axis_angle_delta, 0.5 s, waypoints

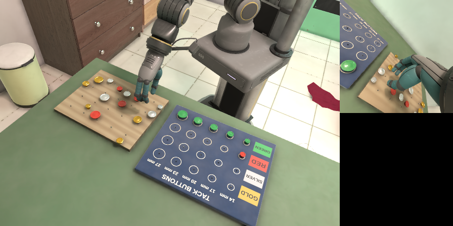R 557 96 67, 3 1 -100, 96 26 3, 24, tips 13 22 104, 20 58 105, 6 58 105. Base. Camera 863 470 553, -48 -45 -75, -74 66 7

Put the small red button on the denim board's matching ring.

position: 2.2 -10.0 -0.9; rotation: 0.01 0.00 -1.00 7.9; gripper: 2.4; thumb: 0.0 -0.1 0.0; index: 0.0 -0.1 0.0; middle: 0.0 0.0 0.0
base: 0.0 0.0 0.0
